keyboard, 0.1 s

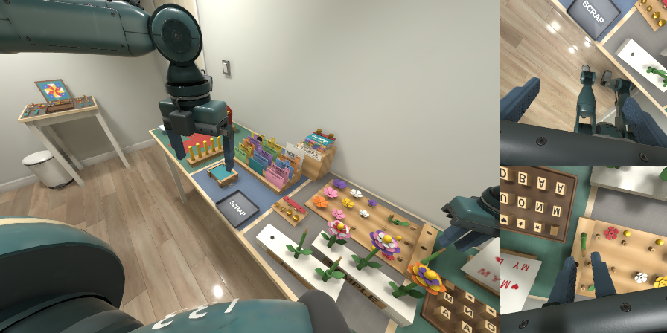R 480 386 198, 0 100 -1, -92 0 38, 21. L -99 209 293, 0 100 0, 94 0 -34, 110. Base. Camera 550, 0 62 79, 100 0 0

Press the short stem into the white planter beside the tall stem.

R> f2 q3
